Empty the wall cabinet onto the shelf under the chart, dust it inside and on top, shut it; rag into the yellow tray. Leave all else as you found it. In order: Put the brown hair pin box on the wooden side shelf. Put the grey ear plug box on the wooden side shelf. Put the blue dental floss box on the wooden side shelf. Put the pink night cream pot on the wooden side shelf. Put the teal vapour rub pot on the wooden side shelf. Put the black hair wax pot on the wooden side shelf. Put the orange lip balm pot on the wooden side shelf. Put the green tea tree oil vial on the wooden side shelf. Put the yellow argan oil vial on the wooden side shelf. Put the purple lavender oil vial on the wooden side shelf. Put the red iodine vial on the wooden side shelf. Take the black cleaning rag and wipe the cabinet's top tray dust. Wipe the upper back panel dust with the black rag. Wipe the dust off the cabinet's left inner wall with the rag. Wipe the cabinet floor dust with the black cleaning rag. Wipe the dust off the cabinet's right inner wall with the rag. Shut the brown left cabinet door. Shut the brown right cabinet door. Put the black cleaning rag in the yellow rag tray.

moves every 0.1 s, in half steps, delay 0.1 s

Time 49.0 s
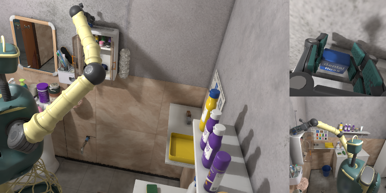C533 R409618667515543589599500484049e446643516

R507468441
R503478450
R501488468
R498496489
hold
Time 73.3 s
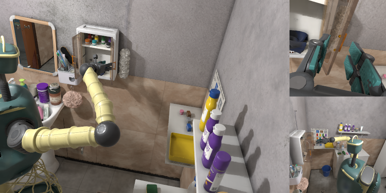C533 R448672604537525589592500462041e472677444

R402442493498478501500
R406444499500478500500
R416450517500482500500
R426458541500484500500
R453474574500488500500
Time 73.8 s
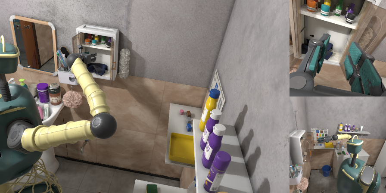C533 R422657603520526594598500479041e468667447

R477484596e502476594
R494494607501496502500e503484603
R500498610e500488603
R505500602e497492593
R506500589e495496580
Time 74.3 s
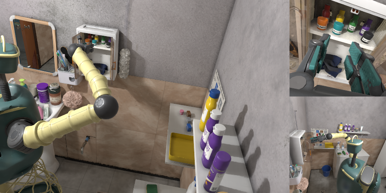C533 R416653629514527595599500485041e467659472

R507500565
R507500541
R504498517
R502498503
hold
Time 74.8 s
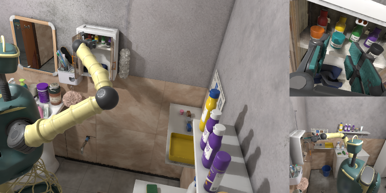C533 R417653645514526595599500485041e466659486

hold
R500502512
R500502526
R504502543
R506502553
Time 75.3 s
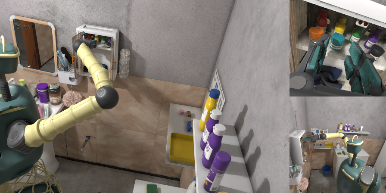C533 R418653647514526596599500485041e466659488

R505504554
R506502549
R505500537
R503502527
R502500513
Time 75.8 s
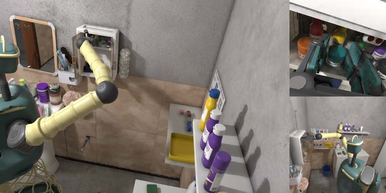C533 R420653660514526595599500485041e464659499

R501500504
hold
R497500499500500500486
R498500501
hold
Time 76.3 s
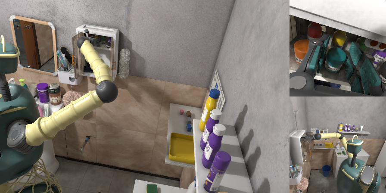C533 R420654662514526596599500485040e464659501

hold
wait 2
R498494494
R497488485
R495488467
R491494451
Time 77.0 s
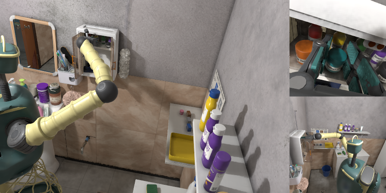C533 R420653661514526596599500485032e464658500

R489498433e511504447
R490500423
R488500424
R489500433
R491500453
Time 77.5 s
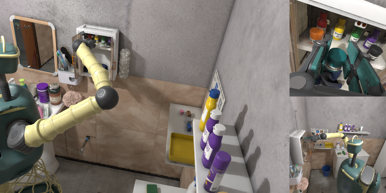C533 R417652643514525596599500485032e466659485

R494500473
R498500489
hold
hold
R500500488
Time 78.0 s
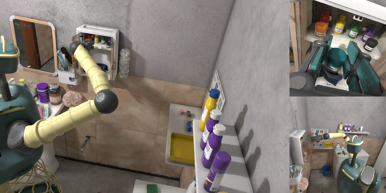C533 R416652635514526596599500485032e466659478

R500500471
R504502445
R509504422500502500500
R526512411500506500500e510526417
R542524415499510498500
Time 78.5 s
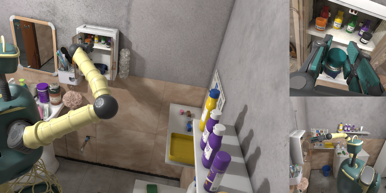C533 R417653624515525596599500484032e467660467

R566536433497512499500
R582544453498516501500
R591550474498518501500
R593552489500520500500
R596552497500520500500e516540487
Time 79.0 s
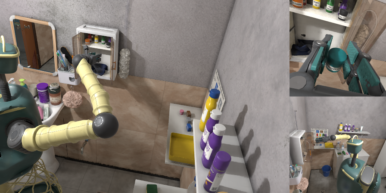C533 R435662607527526593596500473032e470671448

R595550500500520500500e516540492
R595550500500520500500e514536493
R593552499500520500500e513532494
R593550499500520500500e512532497
R594550498499520498500e513534498
